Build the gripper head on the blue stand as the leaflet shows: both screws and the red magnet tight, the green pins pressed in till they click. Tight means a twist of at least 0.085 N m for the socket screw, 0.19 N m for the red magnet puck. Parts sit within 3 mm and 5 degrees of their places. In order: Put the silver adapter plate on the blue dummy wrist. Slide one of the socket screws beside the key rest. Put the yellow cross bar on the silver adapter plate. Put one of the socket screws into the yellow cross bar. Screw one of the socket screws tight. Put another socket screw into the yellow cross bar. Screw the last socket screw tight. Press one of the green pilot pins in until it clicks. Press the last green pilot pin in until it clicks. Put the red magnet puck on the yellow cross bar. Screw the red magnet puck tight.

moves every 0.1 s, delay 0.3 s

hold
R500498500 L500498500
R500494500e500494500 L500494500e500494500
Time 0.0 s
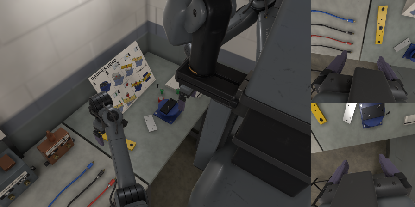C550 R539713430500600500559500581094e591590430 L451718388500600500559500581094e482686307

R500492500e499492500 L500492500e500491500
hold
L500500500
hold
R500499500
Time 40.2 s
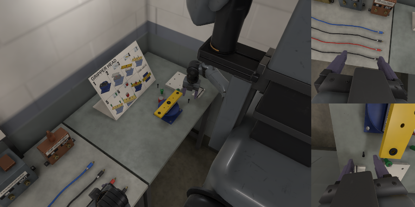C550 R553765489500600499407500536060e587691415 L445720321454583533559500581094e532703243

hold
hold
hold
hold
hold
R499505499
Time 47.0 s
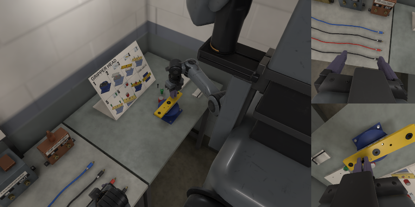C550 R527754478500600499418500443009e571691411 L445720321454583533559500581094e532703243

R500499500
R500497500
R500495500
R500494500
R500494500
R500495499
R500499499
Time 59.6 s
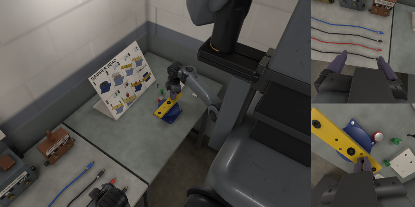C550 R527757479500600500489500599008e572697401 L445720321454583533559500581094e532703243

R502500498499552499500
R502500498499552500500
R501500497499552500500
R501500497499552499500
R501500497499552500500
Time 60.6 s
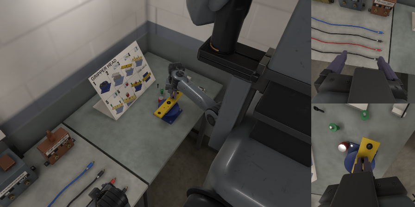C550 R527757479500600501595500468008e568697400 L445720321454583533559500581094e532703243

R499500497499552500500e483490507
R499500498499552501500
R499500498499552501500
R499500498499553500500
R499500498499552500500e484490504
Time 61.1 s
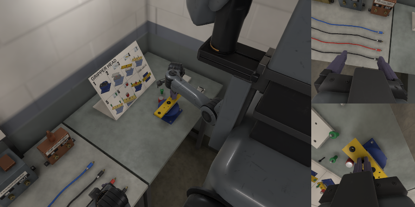C550 R527757479500600501524500403008e560692403 L445720321454583533559500581094e532703243

R499500498500552500500e492495501
R499500499500552500500e497498500
R499500499500552500500e500500500
R500500499500552500500e500500501
R500500499500549500500e495496501
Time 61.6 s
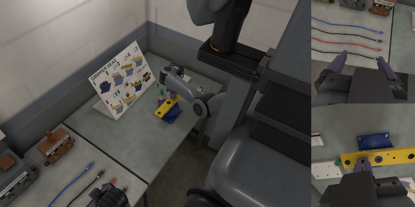C550 R527757478500600500431500428008e553688405 L445720321454583533559500581094e532703243

R500500499500530500500
hold
hold
R500500499499500500500
hold
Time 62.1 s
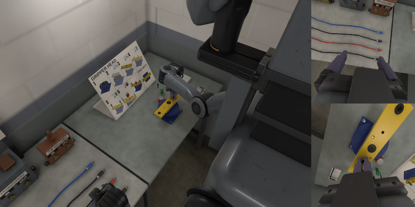C550 R527757478500600500400500496008e552687405 L445720321454583533559500581094e532703243

hold
R500500499500499500514
R500500499500499500512
hold
hold
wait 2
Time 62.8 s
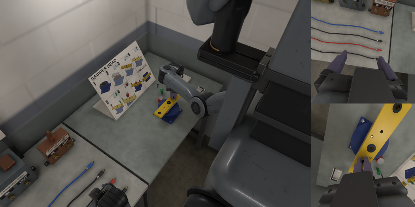C550 R527757478500600500400500496008e552687405 L445720321454583533559500581094e532703243

R501499502500496500500
R500499501500478500500e516510498
R500500500500458500500
R501502498500449500500
R500500500500448501500
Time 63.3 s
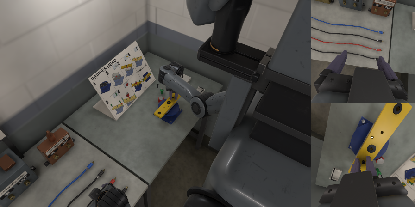C550 R527757478500600500400500493020e552687405 L445720321454583533559500581094e532703243

R500500500500448500500
R501500500500448500500
R500500500500449501500
R500500500500449501500
R500500500500449501500
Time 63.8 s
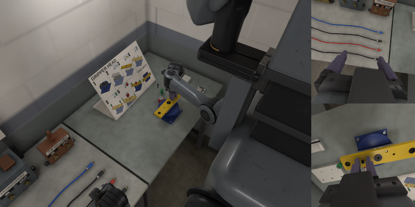C550 R527757478501600500453500412020e564694402 L445720321454583533559500581094e532703243

R500500500500449500500
R500500500500449500500
R500500500500449501500
R500500500500449501500
R500500500500449500500
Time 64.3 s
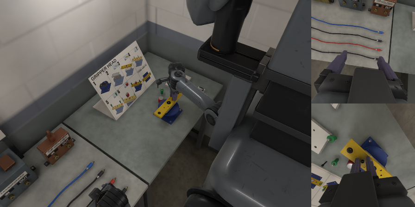C550 R527757478500600500540500408020e568697400 L445720321454583533559500581094e532703243

R500500500500448500500
R500500501499448500500
R500500500499449500500
R500500500500449500500
R500500500500449500500
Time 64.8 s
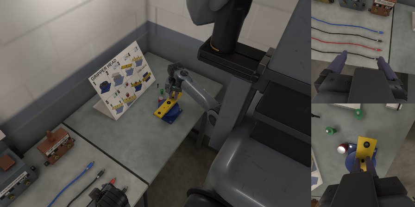C550 R527757478500600500600500495020e571698399 L445720321454583533559500581094e532703243

R500500500500449501500
R500499501500449501500
R500500500500448500500
R500500500499448500500
R500500500499449500500
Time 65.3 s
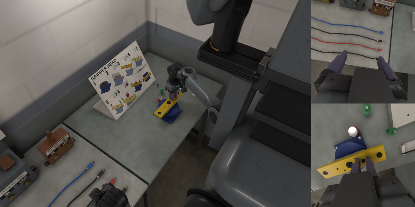C550 R527757478500600500559500581020e572697402 L445720321454583533559500581094e532703243

R500500500500449500500e502491518
R500500500500448500500
R500500501500449500500
R499499501500449500500
R500500500499449500500
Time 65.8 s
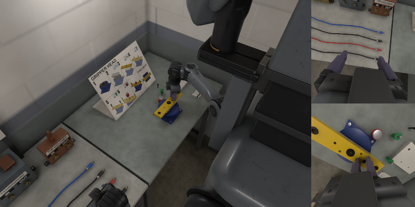C550 R527757478500600500463500593020e573692411 L445720321454583533559500581094e532704243

R501500500499449500500e503493510
R501500500499449500500e501498502
R500501498499448500500e500499500
R500500500500448500500e501500501
R500500501500452501500e501499502
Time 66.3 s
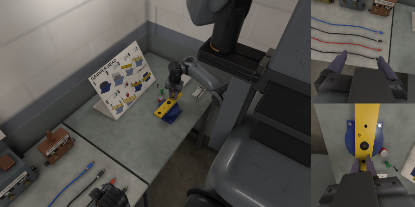C550 R527757479500600500404500529020e576688418 L445720321454583533559500581094e532703243

R500500501500471501500
R499499500500490500500
hold
hold
R500500500500501500480
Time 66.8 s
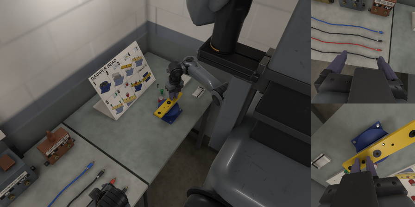C550 R527757478500600500415500447020e576687418 L445720321454583533559500581094e532703243

hold
R500500500
hold
hold
hold
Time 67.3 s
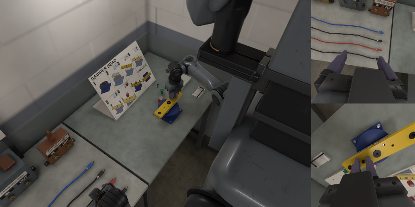C550 R527757478500600500416500446012e576687419 L445720321454583533559500581094e532703243

R500500500500503500500
R499500500500522500500e495511485
R500500500500542500500
R500500500500551500500
R500500500500552500500
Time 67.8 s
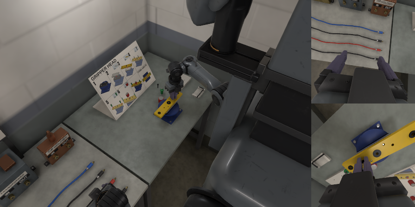C550 R527757478500600500413500451008e576687418 L445720321454583533559500581094e532703243

R500500500500552500500
R501500500500553500500
R501500500500553500500
R501500500500553500500
R501500499500553500500
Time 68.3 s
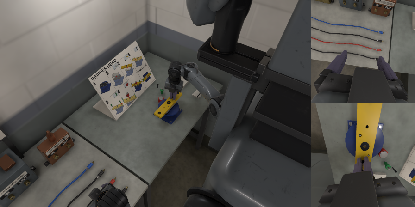C550 R527757478500600500410500544008e573693408 L445720321454583533559500581094e532703243

R501500499500552500500
R502500499500552500500
R502500499499553500500
R502500498499553500500
R502500498499552499500
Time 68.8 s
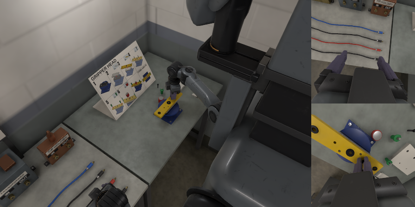C550 R527757479500600501499499600008e572697401 L445720321454583533559500581094e532703243

R502500498499552499500
R502500498499552500500
R501500497499553500500
R501500497499553500500
R501500497499553500500
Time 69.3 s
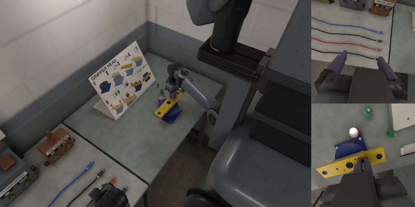C550 R527757479500600501578500563008e571698399 L445720321454583533559500581094e532703243

R501500497499552500500
R500500497499552500500
R500500497499553500500
R500500497499553500500
R500500497499552501500
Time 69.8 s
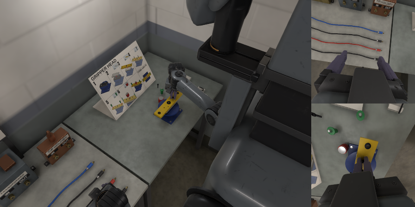C550 R527757479500600501595500469008e568697399 L445720321454583533559500581094e532703243

R499500497499552501500
R499500498499553501500
R499500498499553501500
R499500498499553500500
R499500498499553500500e483489505
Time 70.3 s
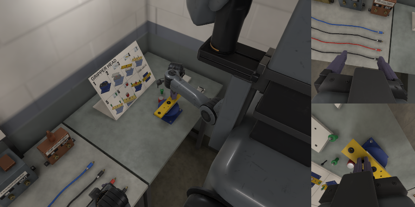C550 R527757479500600501515501401008e560693403 L445720321454583533559500581094e532703243

R499500498499552500500e490493502
R499500499500552500500e496497501
R499500499500553500500e498499500
R499500499500553500500e500501500
R500499499500548500500e499500500
